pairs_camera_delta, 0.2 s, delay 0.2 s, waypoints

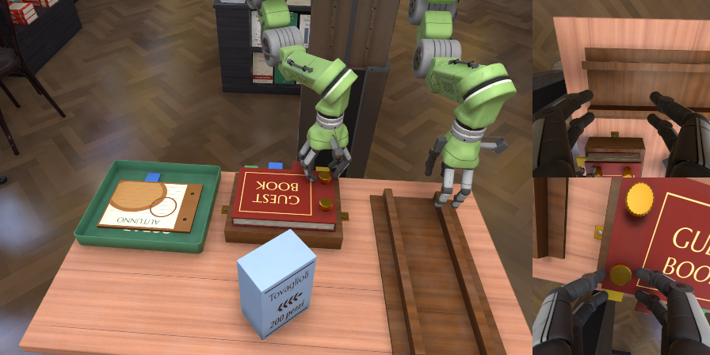R 143 -17 985, 0 72 69, -98 13 -13, 41, tips 18 -29 146, 18 28 147, -18 28 147, -18 -28 146. L 396 20 878, 0 72 70, -8 70 -71, 79, tips 18 48 146, 18 -48 146, -18 -48 147, -18 48 146. Base. Camera 1609, 0 -72 -69

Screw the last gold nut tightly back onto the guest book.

R: position x=-2 y=+0 z=+1 rotation rx=+0.0 ry=-4.3 rz=-4.2 grip=+1 thumb thumb_x=+0 thumb_y=+0 thumb_z=+0 index index_x=+0 index_y=+0 index_z=+0 middle middle_x=+0 middle_y=+0 middle_z=+0 ring ring_x=+0 ring_y=+0 ring_z=+1 | L: position x=+1 y=+0 z=+0 grip=+1 thumb thumb_x=+0 thumb_y=+0 thumb_z=+0 index index_x=+0 index_y=+0 index_z=+0 middle middle_x=+0 middle_y=+0 middle_z=+0 ring ring_x=+0 ring_y=+0 ring_z=+0 | base forward=+0 left=+0 turn_left=+0.0
